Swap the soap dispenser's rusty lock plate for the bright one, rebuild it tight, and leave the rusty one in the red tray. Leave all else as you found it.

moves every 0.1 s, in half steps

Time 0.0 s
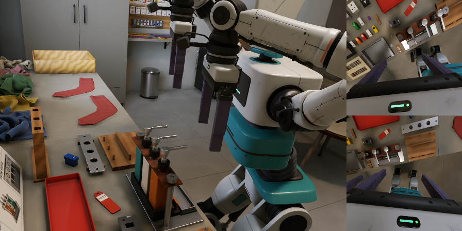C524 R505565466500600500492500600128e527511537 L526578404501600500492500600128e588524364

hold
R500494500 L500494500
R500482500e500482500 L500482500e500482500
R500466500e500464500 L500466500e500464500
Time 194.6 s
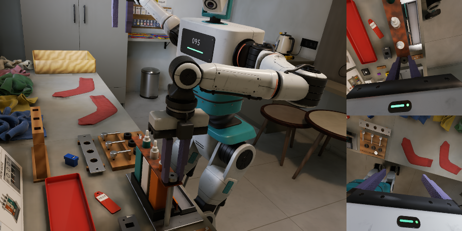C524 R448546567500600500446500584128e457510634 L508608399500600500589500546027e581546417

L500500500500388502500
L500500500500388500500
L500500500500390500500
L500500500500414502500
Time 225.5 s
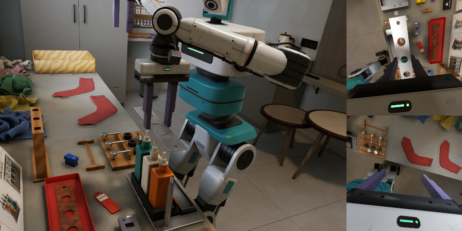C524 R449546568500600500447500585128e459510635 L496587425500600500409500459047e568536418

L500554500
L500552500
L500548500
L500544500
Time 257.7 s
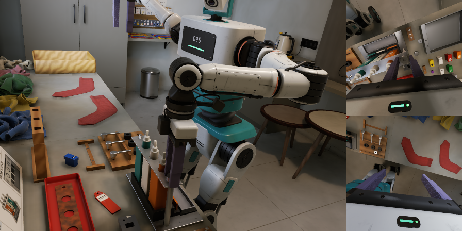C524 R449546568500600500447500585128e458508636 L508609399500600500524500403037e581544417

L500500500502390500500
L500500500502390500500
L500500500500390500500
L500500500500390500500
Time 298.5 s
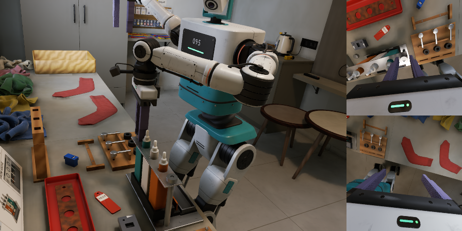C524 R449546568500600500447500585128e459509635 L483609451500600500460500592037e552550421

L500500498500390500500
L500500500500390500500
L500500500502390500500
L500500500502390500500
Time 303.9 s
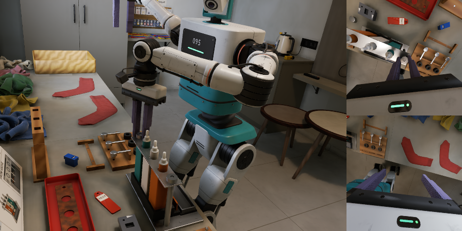C524 R449546568500600500447500585128e459509636 L484609451500600500423500564025e552550421

L500500500498610500500e500494500
L500500500498612500500
L500500500498612502500
L500500500498610502500
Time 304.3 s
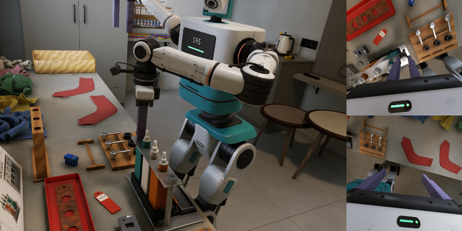C524 R449546568500600500447500585128e459509636 L484609451500600500497500600025e552550421

L500500500498584500500
L500500500498540500500
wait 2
L500500500498500500512
hold
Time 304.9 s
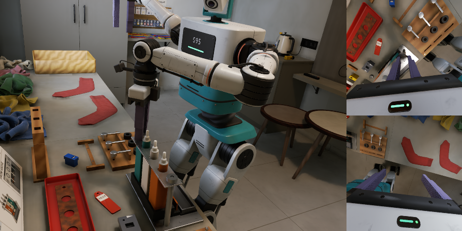C524 R449546568500600500447500585128e459509636 L484609451500600500525500597025e552550421

hold
hold
hold
hold
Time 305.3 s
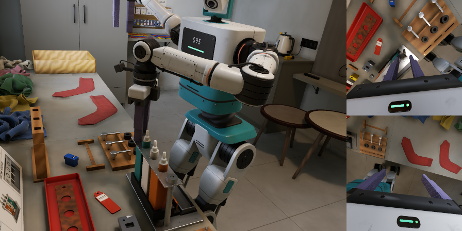C524 R449546568500600500447500585128e459509636 L484609451500600500525500597037e552550421

L500500500500492500500
L500500500500452500500
L500500500502412500500
L500500500502394500500
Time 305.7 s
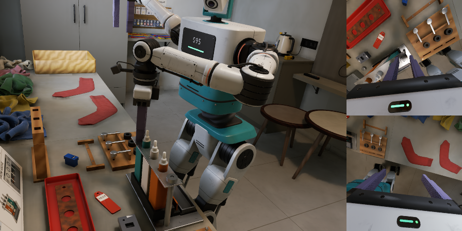C524 R449546568500600500447500585128e459509636 L483609451500600500500500600037e552550421

L500500500500390500500e502492498
L500500500500390500500
L500500500502390500500
L500500500502390500500
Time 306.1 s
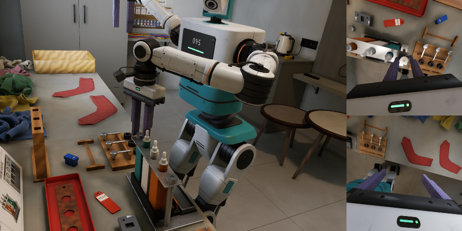C524 R449546568500600500447500585128e459509636 L484609451500600500419500559037e552550421

L500500500500390500500
L500500500500390500500
L500500500500390500500
L500500500500390500500
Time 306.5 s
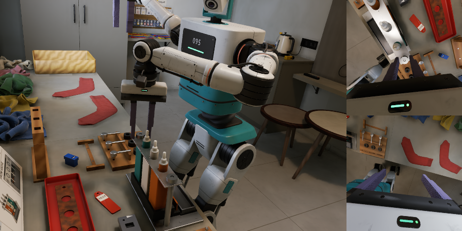C524 R449546568500600500447500585128e459509636 L484609451500600500402500479037e552550421

L500500500502390502500
L500500500502390502500
L500500500500390500500e500496500
L500500500500390498500
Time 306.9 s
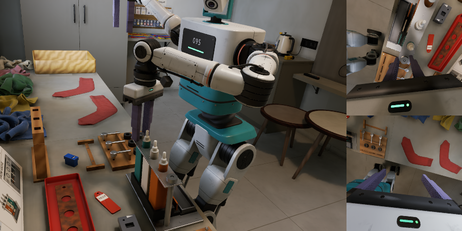C524 R449545568500600500447500585128e459509636 L484609451500600500451500413037e552550421

L500500500502390500500
L500502500502390500500
L500500500500390500500
L500500500500390500500e502494498
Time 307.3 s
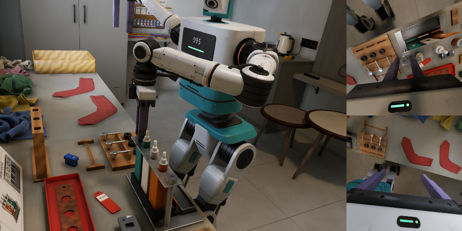C524 R449546568500600500447500585128e459509636 L484609451500600500533500406037e552551421

L500500500500390500500
L500498500500390500500
L500498500500390500500
L500500500502390500500
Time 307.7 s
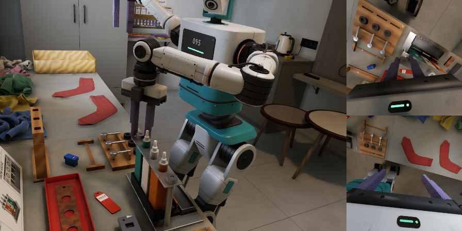C524 R449545568500600500447500585128e459509635 L484609451500600500593500462037e552550421

L498500500502390500500
L500500500500390500500
L500500500500398500500
L500500500500436500500
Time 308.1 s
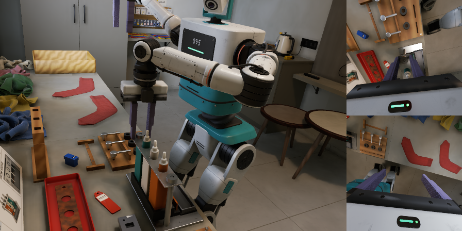C524 R449546568500600500447500585128e459509635 L483609451500600500591500542037e552551421

hold
hold
hold
L500500500500500500463
hold
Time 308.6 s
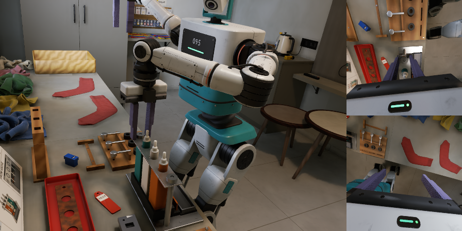C524 R449546568500600500447500585128e459509635 L483609451500600500586500551037e552551421

hold
hold
hold
hold
L500500500500524500500
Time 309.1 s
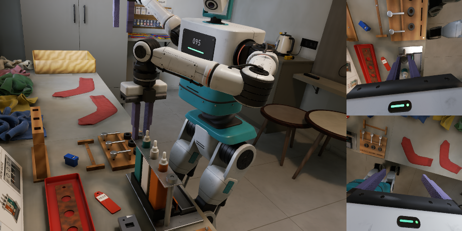C524 R449546568500600500447500585128e459509635 L483609451500600500587500548025e552551421

L500502500500564500500
L500502500500590500500
L500502500498598500500e500494500
L500502500498598500500
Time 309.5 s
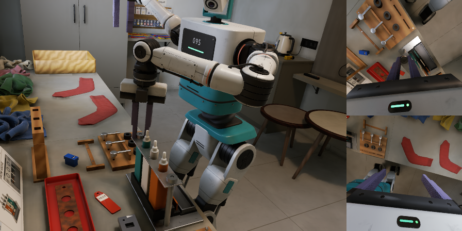C524 R449545568500600500447500585128e459509636 L483609451500600500599500483025e552550421

L502502500498598500500
L502502500498600500500
L502502500498600500500
L502502500498600500500
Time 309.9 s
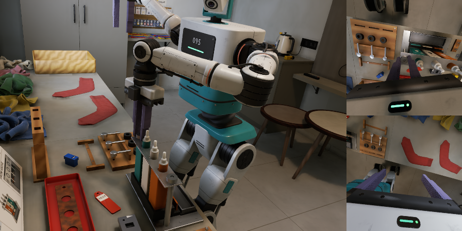C524 R449546568500600500447500585128e459509636 L483609451500600500560500420025e552550421

L502502500498600500500
L502502500498600500500
L502502500498598500500
L502502500498598500500
